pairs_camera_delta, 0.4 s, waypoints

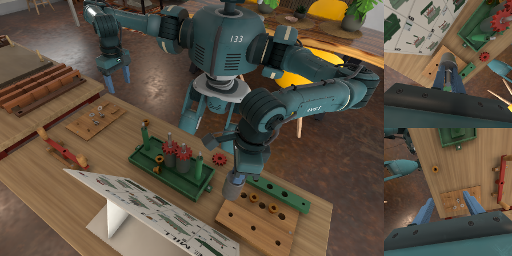R -272 -163 782, -5 70 71, -52 59 -62, 70. L 111 115 511, -5 70 71, 10 -71 70, 16. Base. Camera 1475, 5 -70 -72

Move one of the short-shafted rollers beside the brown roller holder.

R: position x=+0 y=-1 z=+0 | L: position x=+52 y=+88 z=+22 rotation rx=-0.1 ry=+0.0 rz=+0.0 grip=-16 | base forward=+0 left=+0 turn_left=+0.0
